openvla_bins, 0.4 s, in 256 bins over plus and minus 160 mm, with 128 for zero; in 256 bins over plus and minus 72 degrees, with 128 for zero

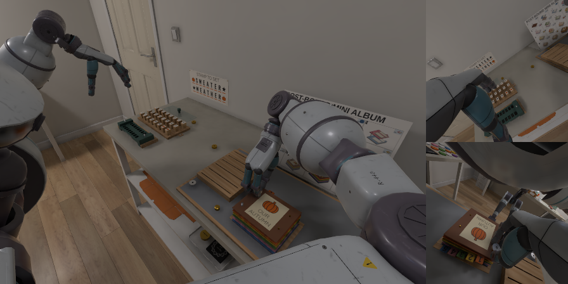R 143 139 652, 1 85 53, -75 36 -55, 16, tips 21 39 153, 34 77 155, 9 75 155. L -415 -220 842, 3 83 55, -76 38 -53, 119, tips 21 14 152, 30 -130 154, 6 -130 154. Base. Camera 1353, -3 -83 -55

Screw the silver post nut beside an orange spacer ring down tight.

127 129 128 131 198 174 0 128 131 127 127 127 127 127 127 128 128 128 128 128 128 128 255 128 128 128 128 128 128 128 128 128 128 128 128
